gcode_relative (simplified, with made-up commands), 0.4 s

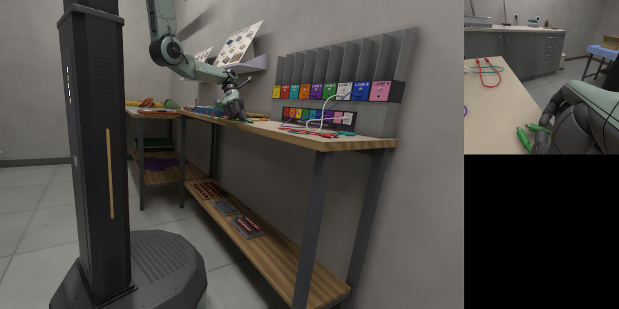R 415 -155 856, 22 -44 -87, -90 -44 0, 0, tips 22 42 128, 25 66 131, 8 53 79, -13 49 71. Base. Camera -310 -827 934, 69 69 -23, 72 -69 7

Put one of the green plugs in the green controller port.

G91 G1 X5.2 Y-3.2 Z30.3 A-0.1 B0.1 C16.2 S0.0
M100 (thumb) -0.9 0.4 -0.7
M100 (index) -0.2 -1.1 0.4
M100 (middle) 0.0 1.0 -0.6
M100 (ring) 0.0 1.2 -2.9
